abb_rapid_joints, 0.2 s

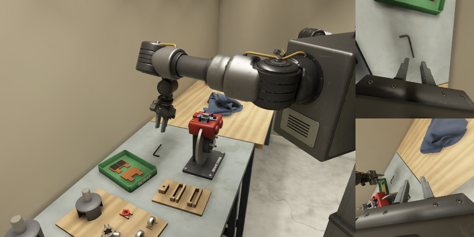R joints 78 40 -71 122 -64 -25 157, 553 -109 279, 50 51 -70, 20 -85 -48, 30. L joints 94 34 -118 79 -69 -4 67, 604 383 114, 11 19 -98, 92 35 17, 30. Torso joints 794. Base. Camera -367 682 687, 82 -33 -46, -38 -92 -3
T_ROB_R: MoveAbsJ [78.0,40.3,-70.5,122.2,-64.1,-25.5,157.1], vmax, fine, tool0;
T_ROB_R: g_MoveTo 30.0;
T_ROB_L: MoveAbsJ [93.8,34.5,-117.8,78.9,-68.6,-4.1,66.6], vmax, fine, tool0;
T_ROB_L: g_MoveTo 30.2;
Set_torso [793.7];
Set_base [0.0,0.0,0.0];

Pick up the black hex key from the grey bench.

T_ROB_R: MoveAbsJ [78.3,40.1,-70.5,122.1,-64.4,-25.2,157.4], vmax, fine, tool0;
T_ROB_L: MoveAbsJ [89.6,32.8,-116.8,67.1,-66.3,4.9,72.6], vmax, fine, tool0;
Set_torso [791.9];
